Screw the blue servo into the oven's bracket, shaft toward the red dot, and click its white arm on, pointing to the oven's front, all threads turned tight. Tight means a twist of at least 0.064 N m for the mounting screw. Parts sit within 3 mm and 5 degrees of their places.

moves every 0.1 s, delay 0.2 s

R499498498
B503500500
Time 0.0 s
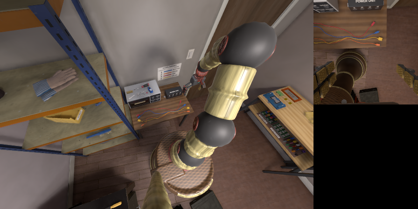C561 R574682385500600501595500531132e555539312

B509500500
R499499500 B518500500
B525500500
B530501500
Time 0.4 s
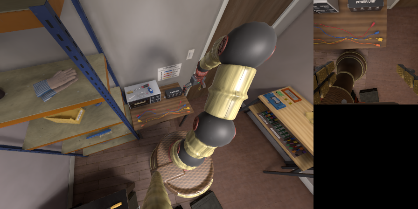C561 R574681386500600501595500531132e554539314

B533501500
B532500501
B528500501
B522500500
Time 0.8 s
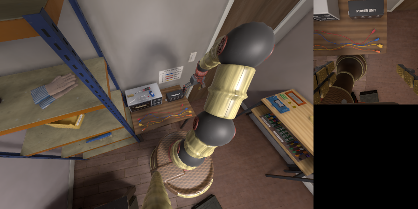C561 R574682385500600500595500531132e555539311

B513500500
hold
hold
hold
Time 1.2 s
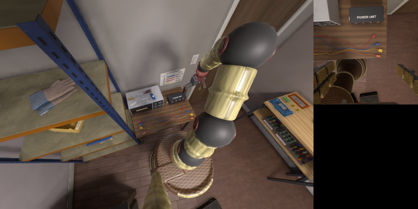C561 R574682383500600500595500531132e555539309

hold
hold
hold
hold
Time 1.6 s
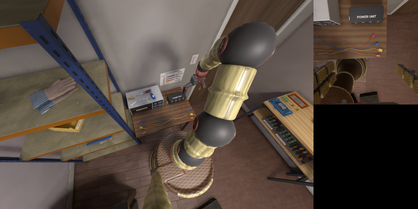C561 R574681385500600500595500531132e555539312

hold
hold
R490501501500499500460
R478505506500497500460
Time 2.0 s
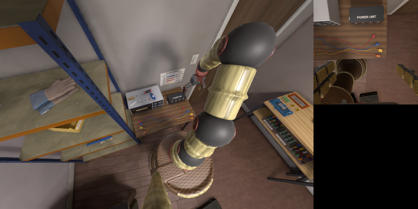C561 R574682384500600500595500531132e555539311

R463510512500496500460
R452513516500495500500
R446514517501494500460
R445515516501493500460
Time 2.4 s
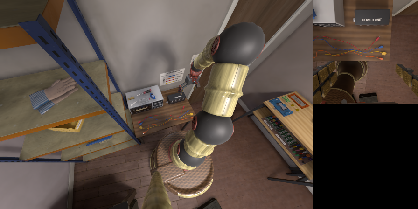C561 R560686389500600500593500536122e549542317

R446515516501493501460
R447515516501493501460
R447515517501494501460
R446515517500494501465
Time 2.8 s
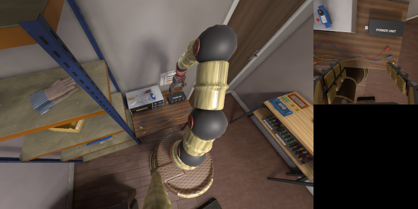C561 R538693396501600500589499545087e540547325

R445515518500493501500
R446515518501493501500
R447516517501494501500
R448519516501494501500
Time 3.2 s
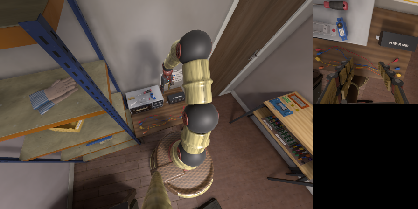C561 R515700404501600500585499553051e528554333

R452526515501494501500
R459532514501495501500
R473537510501496501500
R487537505
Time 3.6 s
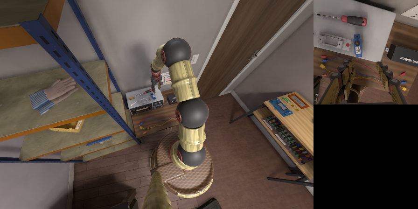C561 R494711410501600500580499560052e517566341

R497529501
R501517500
R502507499
hold
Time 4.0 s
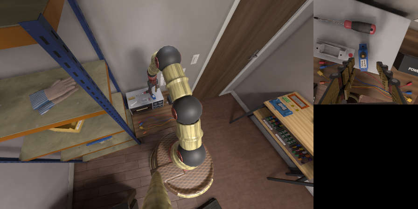C561 R491724411501600500579499561052e513575345

hold
hold
hold
hold
R503497499
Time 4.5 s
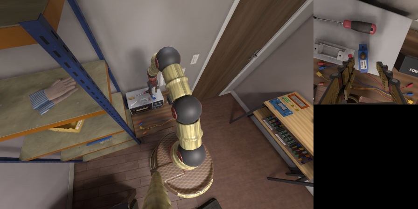C561 R490725412500600501579499561052e513576346

hold
hold
R502498499
hold
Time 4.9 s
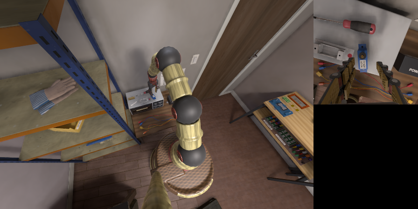C561 R491725412500600501579499561052e513575346

R501499499500500500494
R497507499
R493516498
R494523498499500500500
R497524500
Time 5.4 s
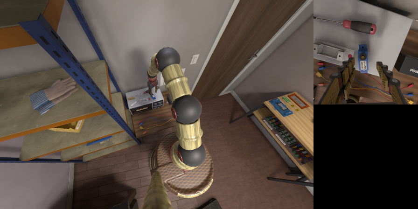C561 R489728411501600500579499561052e511578348

R500520499500500501471
R502513499
R502505499
hold
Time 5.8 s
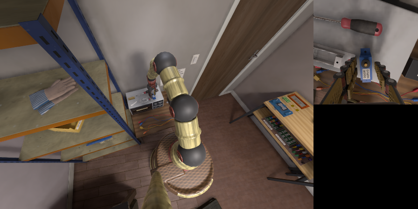C561 R489737411500600499579500561035e511585350

hold
hold
hold
R501490499
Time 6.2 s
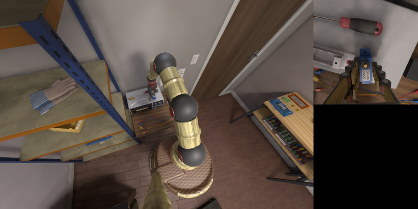C561 R488738411500600500579500561026e510585351

R501481499500502500500
R498469498500509500500
R494465495500519500500
R489474494500533500500
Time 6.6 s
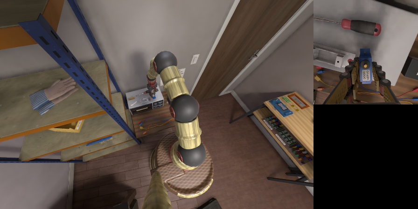C561 R488731411500600500582500557026e511580348

R485490492500543500500
R483499492500548500500
R483499492500549500500
R484498491500549500500
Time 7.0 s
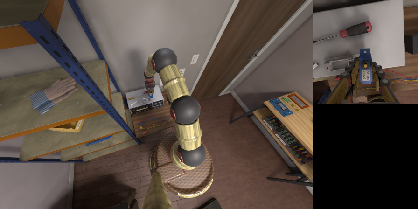C561 R482725408500600500600500503026e508576345

R484497490500549500500
R484498490500549500500
R485498491500548500500
R486500492500543501500
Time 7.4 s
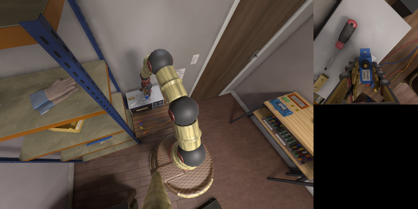C561 R474725405500600500577500437026e504576342

R488502493500536501500
R493506495500524500500
R497508497500512500500
R500506498500505500500
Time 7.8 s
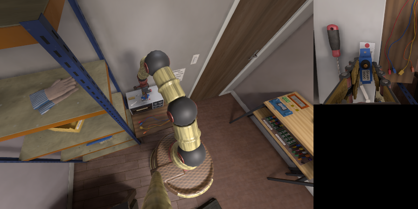C561 R469727402500600500536500407026e501577342

hold
hold
hold
hold
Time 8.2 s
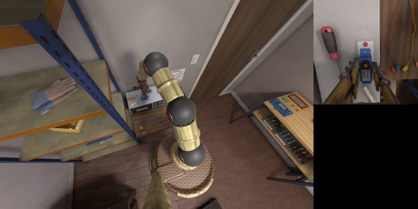C561 R469729402500600500531500405026e500578342

R495499497501500500500
R490501495
R491508495
R496514497
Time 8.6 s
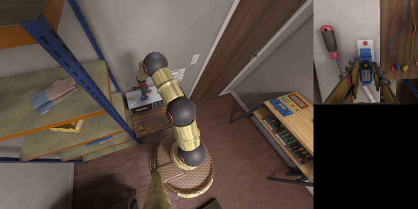C561 R466729401500600500531500405026e498579341

R501516499
R502513500
R502508500
R501504499
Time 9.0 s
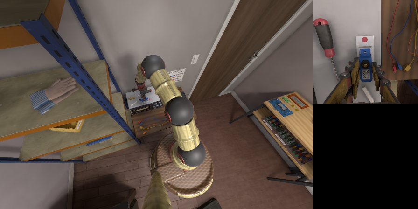C561 R465736400500600500531500405026e497583343

R501501499
hold
hold
hold
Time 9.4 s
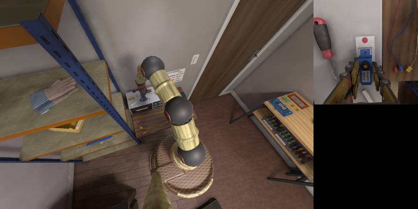C561 R465738400500600500531500405026e497585344

R501499499
R501500499
hold
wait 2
R501498499500500500520
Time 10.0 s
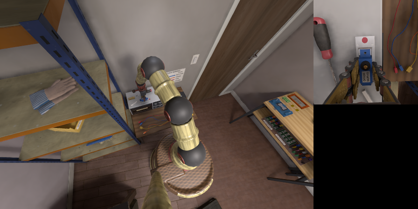C561 R465738400500600500531500405026e496585344

hold
hold
hold
hold
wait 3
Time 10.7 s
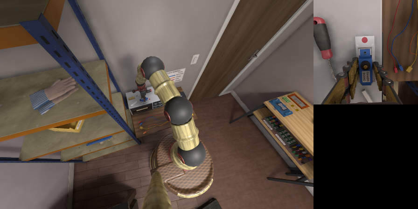C561 R465738400500600500531500405046e496585344

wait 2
R502492500
R502482499
R502473502500491500500
R503470506500476500500
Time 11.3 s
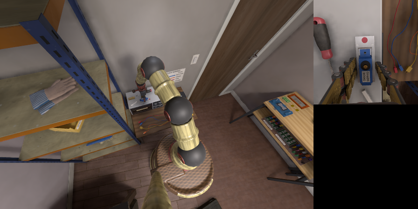C561 R465735400500600500531500405046e497583343

R505475511500462500508
R506488513499453500500
R506497514499449500500
R506500516500448500500
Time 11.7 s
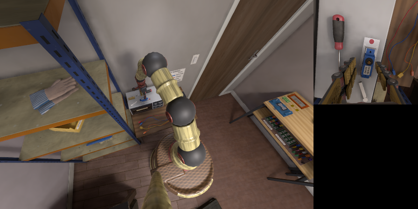C561 R466726404500600501566501425046e500578342

R506498516500448500500
R506498514500448500500
R506497514500448500500
R507498513500448500500
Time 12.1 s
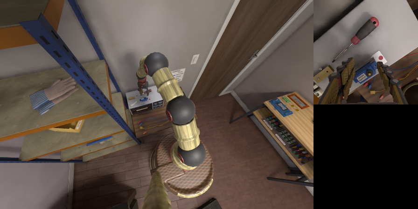C561 R468726410500600500600500491054e501581345

R506498515500448500500
R506499515500448500500
R506499515500448500500
R506498515500448500500
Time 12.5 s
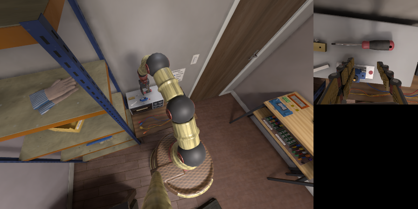C561 R470726417500600500578500562054e502584348

R506498514500448500500
R506498514500447501500
R506499514500450501500
R506503512500456500500
